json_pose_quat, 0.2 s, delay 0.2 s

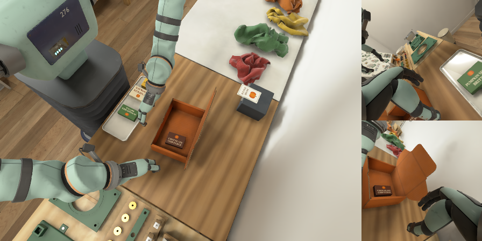R 504 -219 201, 11 10 -99, 73 67 15, 40, tips 13 13 105, 18 65 105, 3 65 105. L 389 -32 115, 1 0 -100, -9 100 0, 67, tips 13 1 105, 18 -78 105, 3 -79 105. Base. Camera 608 -256 780, -14 36 -92, 87 48 6
{"right": {"position": [0.504, -0.219, 0.201], "rotation": [0.032, 0.402, 0.913, 0.067], "gripper": 0.040, "thumb": [0.013, 0.013, 0.105], "index": [0.018, 0.065, 0.105], "middle": [0.003, 0.065, 0.105]}, "left": {"position": [0.389, -0.032, 0.115], "rotation": [0.004, -0.043, 0.999, -0.002], "gripper": 0.067, "thumb": [0.013, 0.001, 0.105], "index": [0.018, -0.078, 0.105], "middle": [0.003, -0.079, 0.105]}, "base": [0.000, 0.000, 0.000]}

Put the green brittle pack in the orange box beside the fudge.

{"right": {"thumb": [0.013, 0.012, 0.104]}, "left": {"position": [0.291, -0.040, 0.085], "rotation": [0.002, -0.025, 1.000, -0.002], "gripper": 0.066, "thumb": [0.013, 0.000, 0.105], "index": [0.018, -0.079, 0.105]}}
